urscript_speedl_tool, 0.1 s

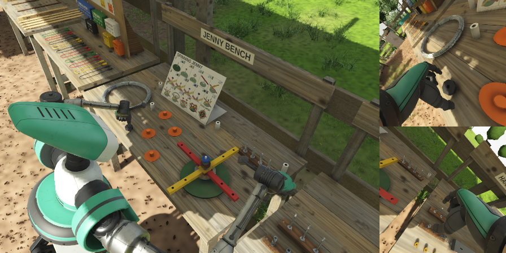R 283 797 540, 1 100 0, 73 0 68, 42, tips 15 7 125, 15 86 125, 6 43 74, -10 41 65, -21 39 59. L -349 1037 1167, 0 100 0, 39 0 -92, 59, tips 15 4 124, 15 -97 126, 6 -44 74, -10 -40 66, -21 -39 60. Base. Camera 1081, 0 67 74, 100 0 0

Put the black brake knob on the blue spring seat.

speedl(in_tool([0.000, 0.000, 0.000, 0.00, 0.00, 0.00]), a=5) # right
rq_move(144) # right
set_thumb([0.000, 0.000, 0.000]) # right
set_index([0.000, 0.000, 0.000]) # right
set_middle([0.000, 0.000, 0.000]) # right
set_ring([0.000, 0.000, 0.000]) # right
set_little([0.000, 0.000, 0.000]) # right
speedl(in_tool([0.005, 0.002, 0.037, 0.00, 0.00, 0.00]), a=5) # left
rq_move(104) # left
set_thumb([0.000, -0.027, -0.004]) # left
set_index([0.000, 0.027, -0.004]) # left
set_middle([0.000, 0.000, 0.000]) # left
set_ring([0.000, 0.000, 0.000]) # left
set_little([0.000, 0.000, 0.000]) # left
set_base([0.000, 0.000, 0.00])
